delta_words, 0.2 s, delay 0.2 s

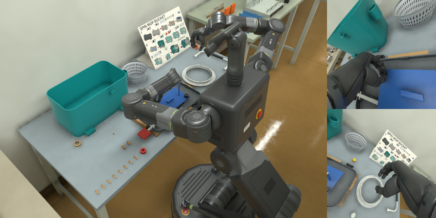R 194 864 1362, 0 100 -1, -68 0 73, 30, tips 14 24 124, 24 70 126, 6 69 125, -10 40 66, -21 39 60. L -49 1082 1141, 0 100 0, 98 0 -19, 18, tips 15 -29 124, 24 -60 126, 6 -62 125, -10 -43 56, -22 -42 51. Base. Camera 1848, 0 71 71, 100 0 0

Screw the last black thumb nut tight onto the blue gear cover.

R right 0 close 1t500500500i500501500m500500500l500500500 L down 7 cw 22 close 15t502478493i498511496m500511496r500501500l501500501 B500500500
